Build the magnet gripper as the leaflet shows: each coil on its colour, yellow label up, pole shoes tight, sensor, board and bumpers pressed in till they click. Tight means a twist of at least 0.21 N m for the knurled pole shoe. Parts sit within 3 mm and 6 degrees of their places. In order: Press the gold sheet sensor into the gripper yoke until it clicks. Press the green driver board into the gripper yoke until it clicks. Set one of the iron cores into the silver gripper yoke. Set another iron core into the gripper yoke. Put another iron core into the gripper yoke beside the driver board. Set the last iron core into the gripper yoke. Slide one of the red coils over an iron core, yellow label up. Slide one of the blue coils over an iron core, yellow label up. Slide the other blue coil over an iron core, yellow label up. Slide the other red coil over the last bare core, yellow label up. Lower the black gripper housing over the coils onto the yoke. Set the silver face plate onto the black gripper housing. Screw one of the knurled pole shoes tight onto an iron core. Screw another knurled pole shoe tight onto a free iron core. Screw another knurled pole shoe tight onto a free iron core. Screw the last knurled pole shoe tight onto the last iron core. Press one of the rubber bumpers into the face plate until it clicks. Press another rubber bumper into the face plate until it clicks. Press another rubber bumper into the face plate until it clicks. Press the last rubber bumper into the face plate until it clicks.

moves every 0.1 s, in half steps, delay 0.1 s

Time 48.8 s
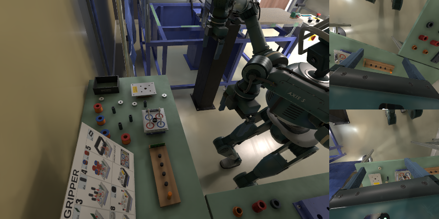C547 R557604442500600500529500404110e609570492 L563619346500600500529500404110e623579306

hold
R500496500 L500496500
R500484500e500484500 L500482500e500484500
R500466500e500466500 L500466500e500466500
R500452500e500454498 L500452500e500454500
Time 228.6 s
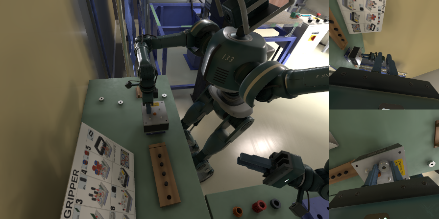C547 R486658393501600500471500596034e476610468 L554609306405499531502400502013e625547324

R502500501498388501500
R499500502498388499500
R500500500500388500500e499486496
R501500498499386502500
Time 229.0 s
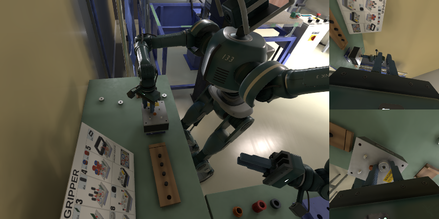C547 R486658393501600500411501545034e475608468 L554609306405499531502400502013e625547324

R501500498498388501500
R500500500498386499500
R499500502500388500500
R500500500500388500500
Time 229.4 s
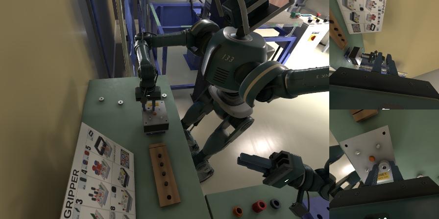C547 R486658393500600500403500476034e475607468 L554609306405499531502400502013e625547324

R500500500498388499500
R500500500498386499500
R500500500498386499500
R500500500500386500500
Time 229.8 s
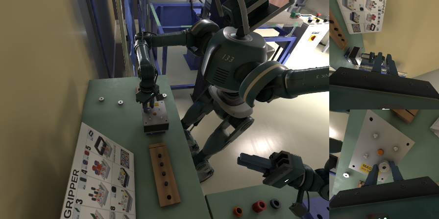C547 R486658393500600500459500409034e475607468 L554609306405499531502400502013e625547324

R498500499499388502500
R500500500498388501500
R500500500498388499500
R500500500500388500500
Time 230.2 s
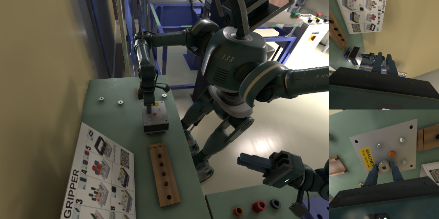C547 R486658393500600500538500407034e475606468 L554609306405499531502400502013e625547324

R500500500500388500500
R500500500498388499500
R500500500498402499466
R500500500500476500500
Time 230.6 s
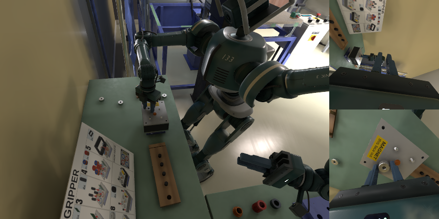C547 R486658393500600500589500454034e475606468 L554609306405499531502400502013e625547324

R500500500502558501500
R500500500502602501500
R500500500500610500500
R500500500500612500500
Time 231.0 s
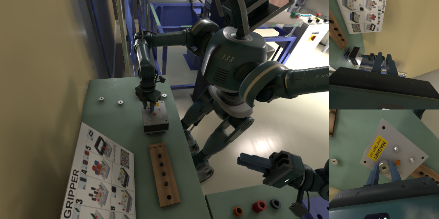C547 R486658393500600500572500430028e475606468 L554609306405499531502400502013e625547324

R500500500502612501500
R500500500502614499500
R500500500502612499500e499496502
R499500502502610501500
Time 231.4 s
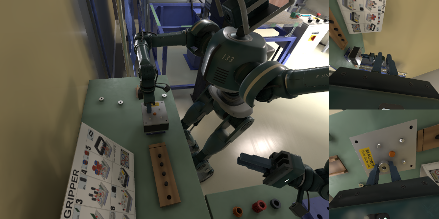C547 R486658393500600500509500400028e475607468 L554609306405499531502400502013e625547324

R499500502502610501500
R499500502502612499500
R499500502502612499500
R499500502502612499500
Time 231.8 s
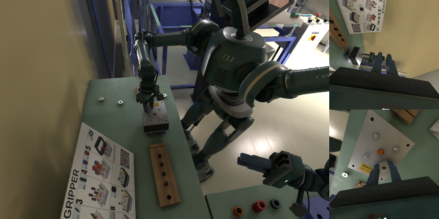C547 R486658392500600500435500424028e475607468 L554609306405499531502400502013e625547324

R499500502502612499500
R499500502502614499500
R501500502502614499500
R501500502502612499500
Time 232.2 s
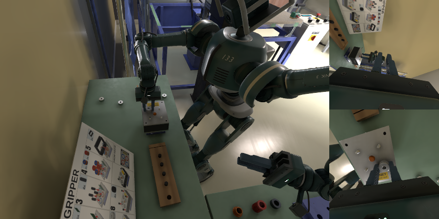C547 R486658392500600500400500494028e475607468 L554609306405499531502400502013e625547324

R501500502502612499500
R501500502502610499500
R501500502501612498500
R501500502501614498500
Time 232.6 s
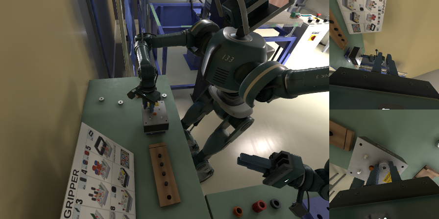C547 R486658393500600500433500574028e475609468 L554609306405499531502400502013e625547324

R500500500501606498500
R498502499502568499500
R498502499500528500500
hold
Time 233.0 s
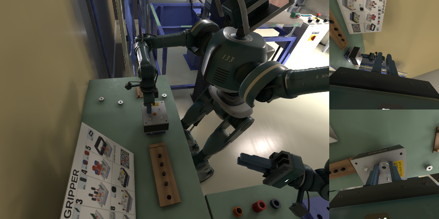C547 R486658393500600500484500599028e476609468 L554609306405499531502400502013e625547324

R499502502500502500500
R499502502500508500500
R500502500500546500500
R500502500501588498500
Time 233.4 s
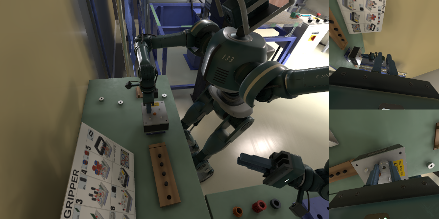C547 R486658393500600500491500600028e476610468 L554609306405499531502400502013e625547324

R500500500502614499500
R500500500500618500500
R500500500502616501500
R499500502502608499500
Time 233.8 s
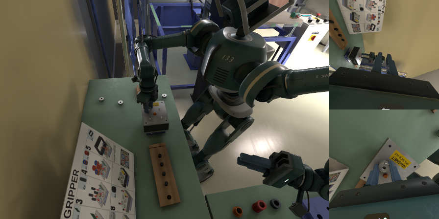C547 R486658393500600499564501577029e476611468 L554609306405499531502400502013e625547324

R500500500500570500500
R500500500500530500500
hold
hold
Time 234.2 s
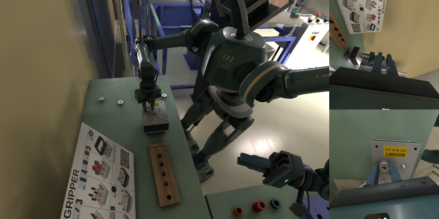C547 R486658393500600500589501545029e476612468 L554609306405499531502400502013e625547324

R500500500500502500510
R500500500500500500506
hold
hold
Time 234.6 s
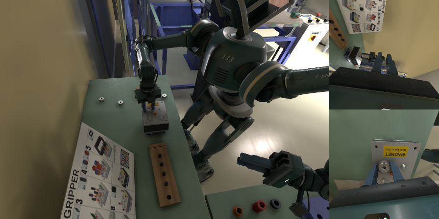C547 R486658393500600500589501545038e476612468 L554609306405499531502400502013e625547324

R500498500
R500484500500498500500
R494470505500494500512
R475464522500478500500
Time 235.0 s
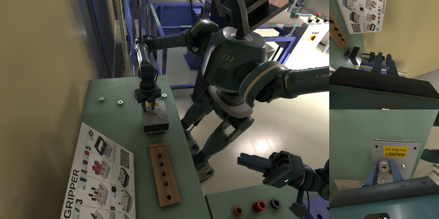C547 R486657393500600500589500545034e476611468 L554609306405499531502400502013e625547324

R451468540500460500500
R432482555500448500500
R421496562500444500500
R418510566498444499500
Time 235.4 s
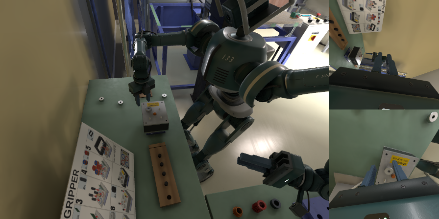C547 R477651400500600500575500566046e475608475 L554609306405499531502400502013e625547324

R418520566500442500500
R418528566499442502500
R421532562499442502500
R421536562499442502500
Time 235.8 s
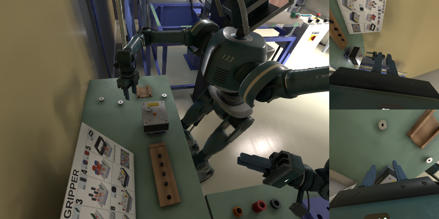C547 R457655415500600500538500592046e476609490 L554609306405499531502400502013e625547324

R424540559499444502500
R435550552499454502500
R450558542500464500500
R473552521500480500500
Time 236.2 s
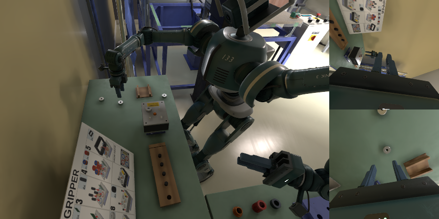C547 R444663425500600500506500600046e477611494 L554609306405499531502400502013e625547324

R490540507
R500522500
R500508500
hold
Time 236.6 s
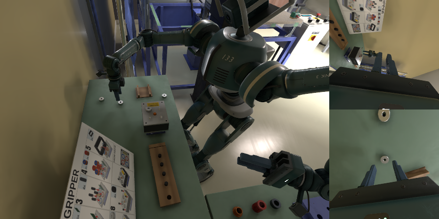C547 R441672428501600500497500600046e478614495 L554609306405499531502400502013e625547324

R500500500
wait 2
R502512501500500500494
R501528502
R503544503502498501500
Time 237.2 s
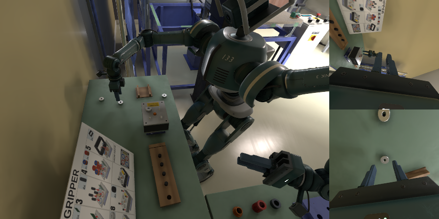C547 R441673428500600500497500600040e478615495 L554609306405499531502400502013e625547324

R501550502
R502548501
R500536500
R500520500
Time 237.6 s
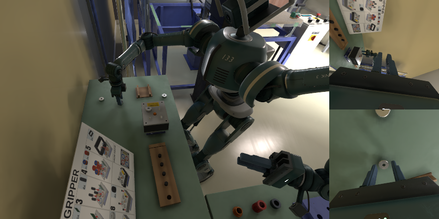C547 R441682429500600501497499600040e478618494 L554609306405499531502400502013e625547324

hold
hold
R500498500499500502460
hold
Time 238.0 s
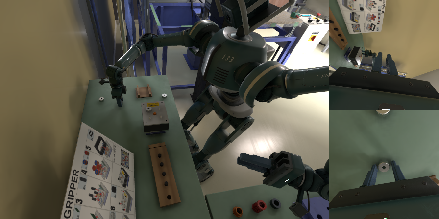C547 R441684429500600501496499600040e479619494 L554609306405499531502400502013e625547324

hold
hold
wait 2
R500484500500498500500
R503466497500492500500
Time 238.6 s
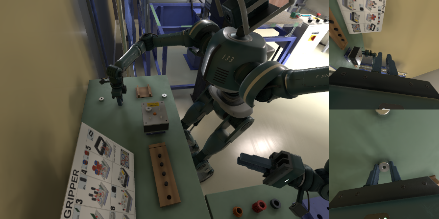C547 R441684429499600500496500600028e479619494 L554609306405499531502400502013e625547324

R510446488500474500500
R521434479501456498500
R531432465500446500500
R540438455500442500500
